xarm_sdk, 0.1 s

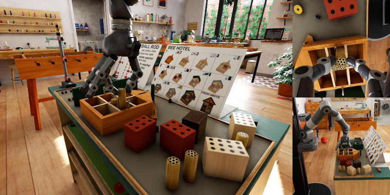R 487 76 149, -6 2 -100, -96 28 6, 22, tips 0 -24 176, 30 107 170, 0 21 178, -30 114 166. Camera 186 -328 309, 67 65 -36, 69 -72 0
arm.set_servo_cartesian([486.8, 76.3, 149.0, 176.4, 0.0, -106.3])
arm.set_gripper_position(123)
arm.move_thumb(0.0, -24.0, 175.8)
arm.move_index(30.3, 107.2, 170.1)
arm.move_middle(0.0, 21.3, 177.9)
arm.move_ring(-30.3, 114.1, 166.0)

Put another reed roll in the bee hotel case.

arm.set_servo_cartesian([487.1, 76.4, 146.2, 176.5, 0.1, -106.3])
arm.set_gripper_position(41)
arm.move_thumb(0.0, -20.3, 174.8)
arm.move_index(30.3, 107.1, 170.2)
arm.move_middle(0.0, 15.5, 176.1)
arm.move_ring(-30.3, 114.7, 165.5)
